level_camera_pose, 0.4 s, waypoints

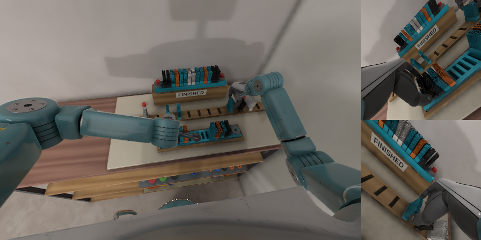R 254 501 460, 0 100 0, -16 0 99, 31, tips 15 15 125, 15 77 126, 6 44 74. L -37 498 279, 0 100 0, 14 0 -99, 32, tips 15 -14 124, 15 -78 125, 6 -45 63. Base. Camera 1371, 0 82 57, 100 0 0
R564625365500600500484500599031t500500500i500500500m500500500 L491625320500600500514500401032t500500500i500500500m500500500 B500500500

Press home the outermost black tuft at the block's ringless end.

R564628365500600500484500599014t501513498i502485497m500500498 L491619321500600500514500401040t500505500i500494500m500501506
